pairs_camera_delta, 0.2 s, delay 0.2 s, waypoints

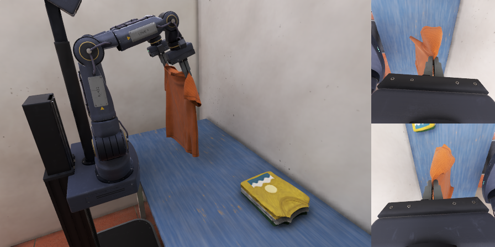R 10 -213 938, 35 79 51, -85 50 -19, 3. L -107 -320 1183, 35 78 51, 84 -50 19, 2. Base. Camera 731, -4 -91 -42

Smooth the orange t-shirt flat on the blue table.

R: position x=+2 y=+0 z=-1 rotation rx=+0.0 ry=+0.0 rz=-0.1 grip=-3 | L: position x=+1 y=+1 z=+0 rotation rx=-0.1 ry=+0.4 rz=+0.0 grip=-2 | base forward=+0 left=+0 turn_left=+0.0
